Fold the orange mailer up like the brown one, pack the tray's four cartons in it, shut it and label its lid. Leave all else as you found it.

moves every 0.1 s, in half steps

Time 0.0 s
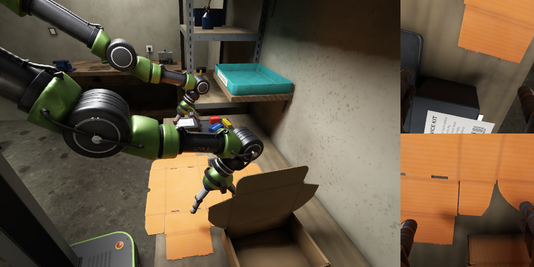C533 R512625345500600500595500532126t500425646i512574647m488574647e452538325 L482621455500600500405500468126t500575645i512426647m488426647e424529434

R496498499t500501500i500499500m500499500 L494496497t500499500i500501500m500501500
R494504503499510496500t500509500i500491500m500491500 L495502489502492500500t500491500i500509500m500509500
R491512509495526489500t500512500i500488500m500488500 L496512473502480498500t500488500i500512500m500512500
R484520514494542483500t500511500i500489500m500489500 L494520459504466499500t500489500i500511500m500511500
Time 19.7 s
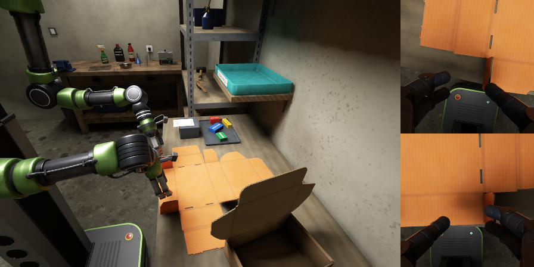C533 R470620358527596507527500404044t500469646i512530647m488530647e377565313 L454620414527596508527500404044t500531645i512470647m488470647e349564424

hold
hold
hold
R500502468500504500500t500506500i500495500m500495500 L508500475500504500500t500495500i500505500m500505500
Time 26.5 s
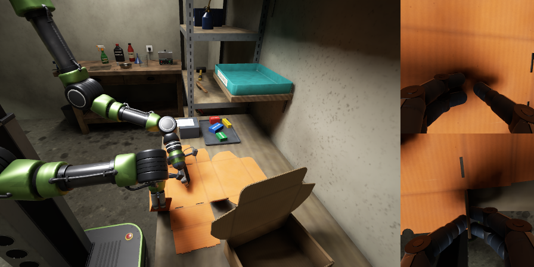C533 R466630351493600498523500403000t500495645i512509646m488509646e387565316 L485641383527595485518480404009t500517645i512489645m488493641e388563421

R554492516485500567500 Li500491503m500480510
R554498516486500557500 Li500490504m500478511
R550506515491498539500 Lm500477510
R547512513495498523500 Li500490503m500475510
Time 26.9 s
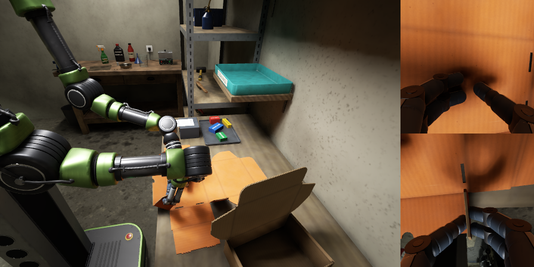C533 R474628353462592490523499403000t500495645i512509646m488509646e415561322 L485641383526595485518480404010t500517645i512487646m488492642e387563421

R545518512498500514500 Li500490503m500473510
R543524510499500508500 Lm500472510
R539528509499500506500 Li500490503m500472510
R535532509 Li500490503m500471510
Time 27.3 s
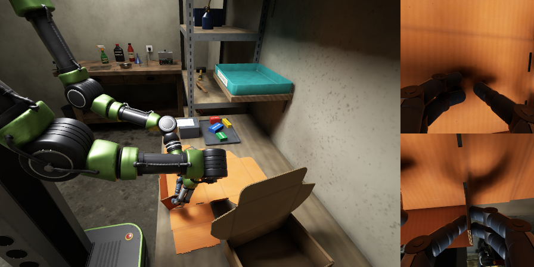C533 R480631355456589489524500403000t500495645i512509646m488509646e429555325 L485641383526595485518480404011t500517645i512485646m488492643e387563421

R529532508500500502500 Li500490503m500470510
R523530507500500502500 Lm500469509
R514522504t500516492m500484493 Li500490503m500468509
hold
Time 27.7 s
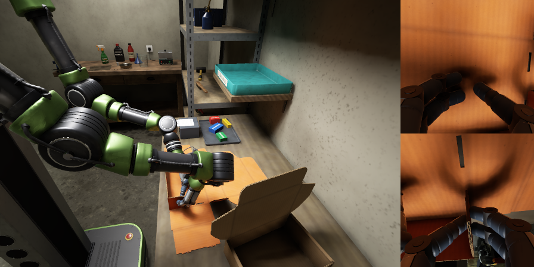C533 R484634356454588488524500403000t500495644i512510646m488509646e438550328 L485641383526595485518480404012t500517645i512485647m488491643e387563421

Lm500467509
Lm500466509
Lm500465509
Rt500512495i500488495m500488496
Rt500504499i500496499m500496499 Lm500464508
Rt500499500i500501500m500501500 Lm500463508
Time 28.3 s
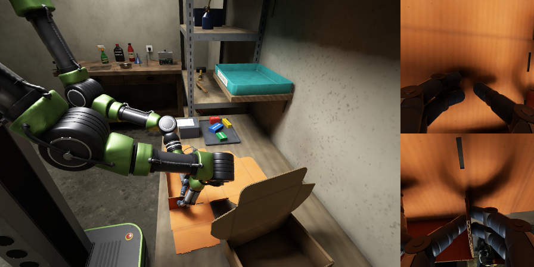C533 R484634356454588489524500403000t500494645i512510647m488510646e438550328 L485641382526595485518480404012t500517645i512484647m488490643e387563421

Rt500498500i500502500m500502500 Lm500462508
Rt500497500i500503500m500503500
Rt500496500i500504500m500504500 Lm500462507
Rt500485500i500512500m500512500 Lm500461507
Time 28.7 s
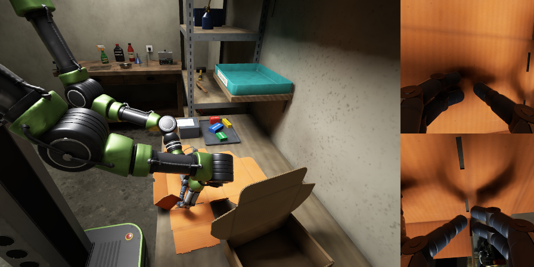C533 R484635356455588489524500403006t500490645i512514647m488514646e437550328 L485641382526595485518480404013t500517645i512483647m488489643e387563421

Rt500478500i500519500m500519501
Ri500515500m500515501 L493530505500500500500m500461507
Rt500485500m500508500 Li500492503m500460508
Rt500489500 Lt500503501i500492503
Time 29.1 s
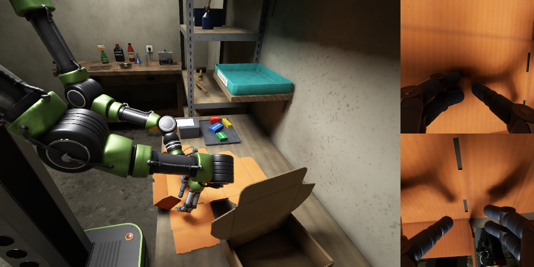C533 R484635355455589490523501403040t500472645i512530647m488529647e437550327 L485641382526595484518479404010t500514645i512483646m488490643e387563421

Rt500490500 Lt500504501m500459508
R499500506
R499494506498500500500 Lt500505501i500493503m500458508
R499482506499500496500
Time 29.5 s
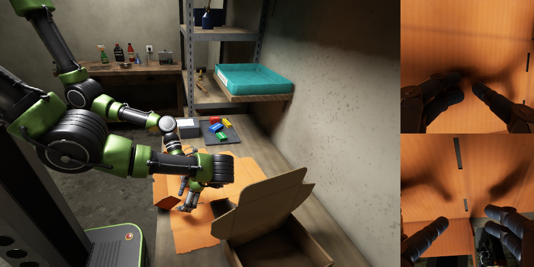C533 R484634355455589490523501403046t500467645i512530647m488529646e437550327 L485641382526595484518478404012t500516646i512483647m488490643e387563421

R497458504502500486500 Lm500457507
R494434499503498476500 Lt500504500
R493420495504500470500t500501500 Lt500501500m500457507
R501430490500512474500t500504500 Lt500498500
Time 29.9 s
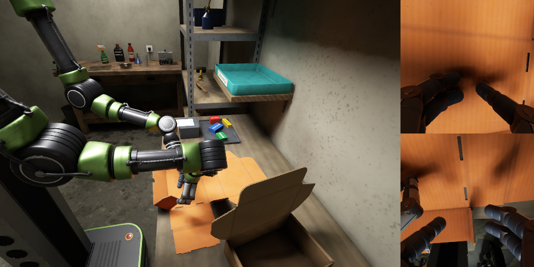C533 R484623355468595493523500403048t500464645i512530647m488529646e424557324 L485640382526595484518479404017t500519646i512483647m488489643e387563421

R516454486493528479500t500505500 Li500495503m500457507
R536480485484552484500 Li500495502
R553498483480574487500 Lt500499499
R559508484481584489500 Li500496502m500457506
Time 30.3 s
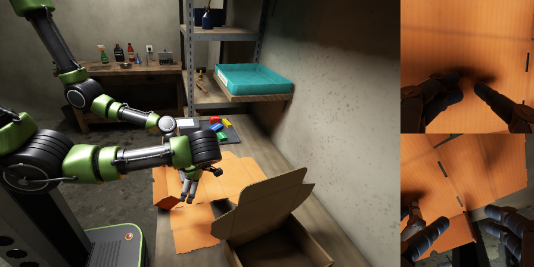C533 R490619352475597493488490401044t500468645i512530647m488529646e418560322 L485640382526595485518479404015t500517646i512482647m488488644e387563421

R561510482486586488500
R559512482492584487500 Li500497502
R559510482496582483500
R559510480501580480500 Li500498502
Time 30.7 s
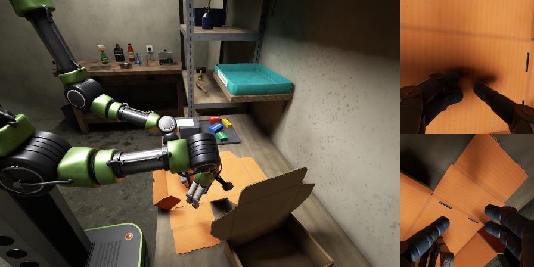C533 R501621349481598500439488421044t500469645i512530647m488529646e416561321 L485640382526595485519479404015t500517645i512482647m488488644e387563421

R559510480505578477500 Lm500456506
R551514483509568477500
R542520488509552481500 Li500499501
R525542493506532487500
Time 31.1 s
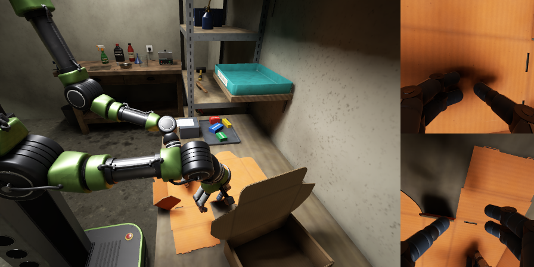C533 R510624346496599510413501451044t500469645i512530647m488529646e412562320 L485640382526595485519479404015t500517645i512482647m488488644e387563421

R512560500 Li500500501
R504554503
hold
Li500501501
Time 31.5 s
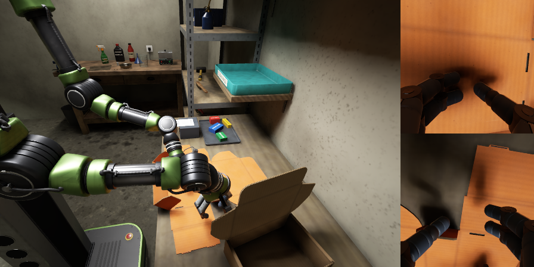C533 R511632346498599510411503454044t500469645i512530647m488529646e412562320 L485640382526595485519479404014t500517645i512482647m488488644e387563421

hold
Li500501501
Li500501501
Lm500455506
R504502503
R506504503
hold
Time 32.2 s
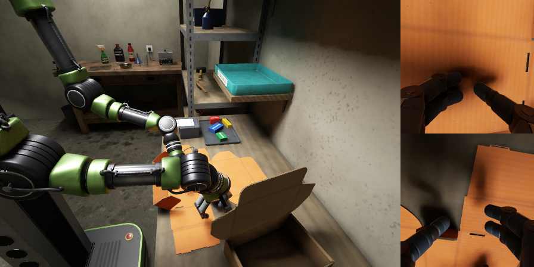C533 R511632346498599510411503454044t500469645i512530647m488529646e413562320 L485640382526595485519479404013t500517645i512485647m488488643e387563421

hold
hold
R500498514 Li500499500
R498496526500500502500
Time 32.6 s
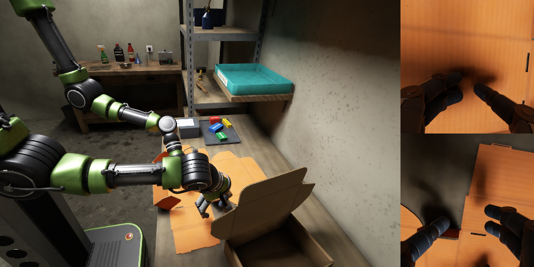C533 R511632347498599510411503454044t500469645i512530647m488529646e413562320 L485641382526595485519479404013t500517645i512485647m488488643e387563421

R495490538499498504500
R492486543499496506500
R491486547501494506500
R491490547501490506500
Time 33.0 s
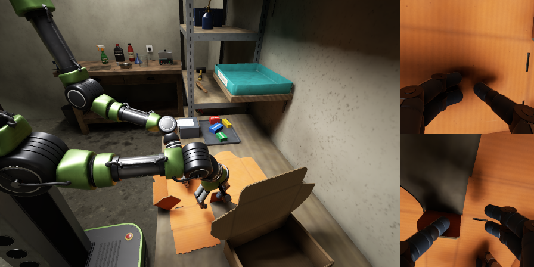C533 R509629354495599510412500452044t500469645i512530647m488529646e414561322 L485641382526595484519479404014t500517645i512484647m488488643e387563421

R491496547501486506500
R494500546501484504500
R496506542501480504500
R496514540503476505500 Lm500456506
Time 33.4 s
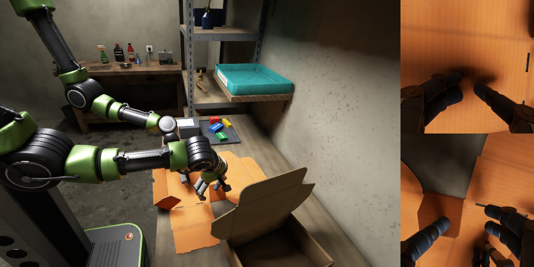C533 R508629362491599510418498442044t500469645i512530647m488529646e416560324 L485641382526595484518479404014t500517645i512484647m488488643e387563421

R497522536503472505500 Li500499500m500456507
R498528532504470503500
R500534526504466503500 Lm500457507
R503538521506464503500
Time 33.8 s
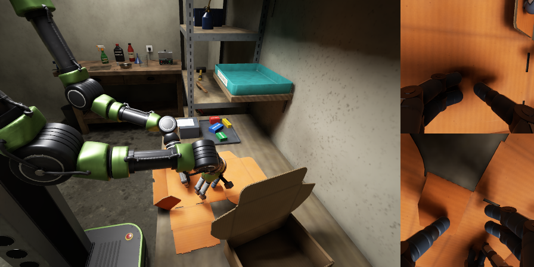C533 R507635367487599510431498427044t500469645i512530647m488529646e422558326 L485641382526595484518479404014t500517645i512484646m488488643e387563421

R504538513506464503500
R505532507506468503500t500500501 L493528507
R504514503 L493518505
R504492499 L494502503
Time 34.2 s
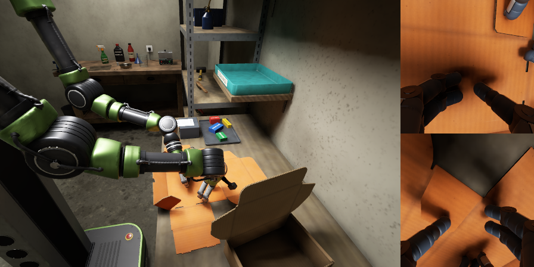C533 R508639368484598510444500417043t500470646i512530647m488529646e429555327 L485640382526595484518479404014t500517645i512484646m488487643e387563421

R502462488498500500500 L495474503m500458507
R503434478494502497500 L495448505
R504420456495496491500 L489432521500500498500i500501500m500471502
R504426440496488483500t500500499 L488426531m500506500
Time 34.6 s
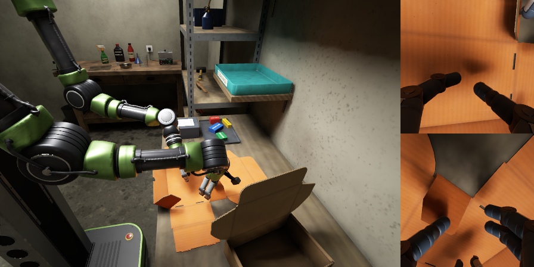C533 R510628363487599508446500416043t500469646i512530647m488529646e425557325 L485631384526595485518480404033t500517645i512484647m488449650e384564422

R501452450 L488448529m500529498
R500478472 L492474513m500532497
Lm500523496
hold
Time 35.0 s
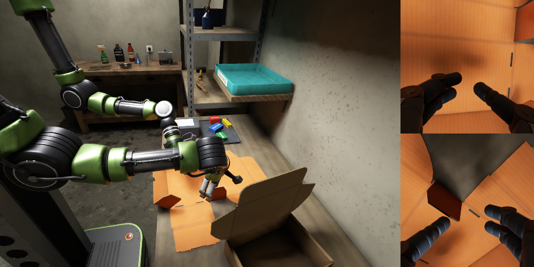C533 R510624358491599507449502414043t500469645i512530647m488529646e422559323 L484626386526595485518479404017t500517645i512485646m488481647e381564423

R500500502
hold
Lm500501500
R494498499
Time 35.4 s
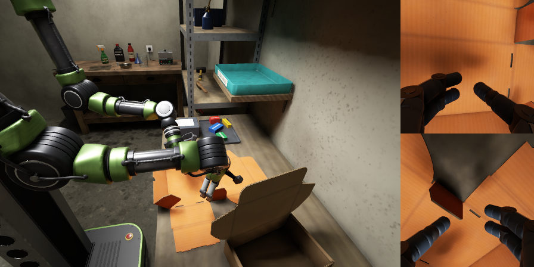C533 R510624358491599507449501414043t500469645i512530647m488529646e422559323 L484627386526595485518479404016t500517645i512485646m488484647e381564423

R492498499
R494498499
R496498499
hold
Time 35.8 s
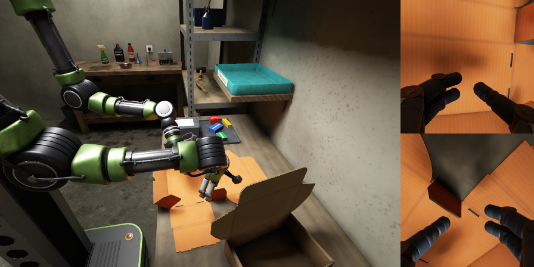C533 R510623358491599507449501414043t500469645i512530647m488529646e421559323 L484627386526595485518479404015t500517645i512485646m488484647e381564423

hold
R479488505505484493500t500502500i500497500m500498500 L492480541t500503500i500497500m500497500
R462480513512468486500t500510500i500488500m500490500 L487464581500494502500t500511500i500488500m500489500
R444480527515452478500t500511500i500487500m500488500 L494470602498470516500t500514500i500486500m500486500
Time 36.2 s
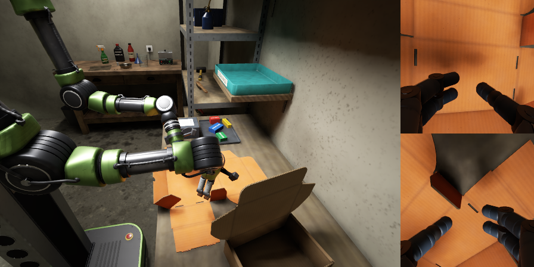C533 R506621359495599510460508409033t500474645i512524647m488525647e418560322 L483623395526595485521479404027t500523645i512479647m488478647e379565424

R436488542514444474500t500511500i500489499m500489500 L502488599496444530500m500489500
R420500568513428465500t500505499i500496499m500496499 L513500593493428539500
R411512589512418457500t500502500i500497500m500498500 L518506589491424539500
R416524597511424461500t500504499i500496499m500497499 L520508590487422535500
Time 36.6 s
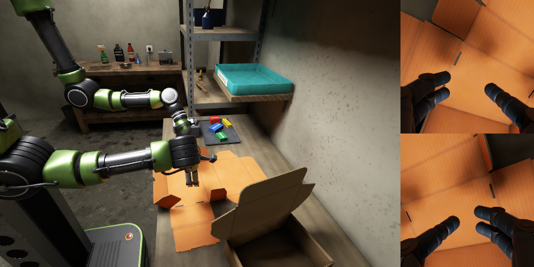C533 R492622372511598519506519402018t500482645i512517646m488518646e406563321 L485623412509599487563484424044t500531645i512471647m488470647e382564426

R430536593508442469500t500510496i500491497m500491497 L518506591486422530500
R453562576506466483500t500501500i500498500m500499500 L516506591484422528500
R472588557t500506498i500495499m500495499 L516506591482422526500
R487592535t500497502i500502501m500502501 L515508593481420524500
